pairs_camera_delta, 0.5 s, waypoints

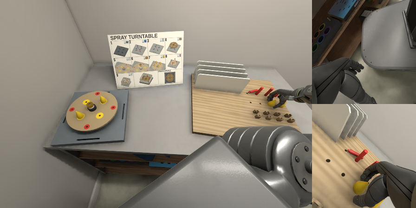R 627 -7 662, 0 62 78, 12 -78 62, 41, tips 12 12 105, 20 66 106, 5 66 105, -9 34 55, -18 33 50. L -250 712 642, -14 90 42, -27 38 -89, 81, tips 13 10 103, 18 -89 104, 3 -90 105, -11 -90 102, -24 -88 86. Base. Head -32 52. Camera 1376, 0 -62 -79

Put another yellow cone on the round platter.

R: position x=+0 y=+1 z=+1 grip=-14 thumb thumb_x=+0 thumb_y=+6 thumb_z=+0 index index_x=+0 index_y=-6 index_z=+0 middle middle_x=+0 middle_y=-5 middle_z=+1 ring ring_x=+0 ring_y=+0 ring_z=+0 little little_x=+0 little_y=+0 little_z=+0 | L: position x=+0 y=+0 z=+0 rotation rx=-0.1 ry=+0.1 rz=-0.1 | base forward=+0 left=+0 turn_left=+0.0
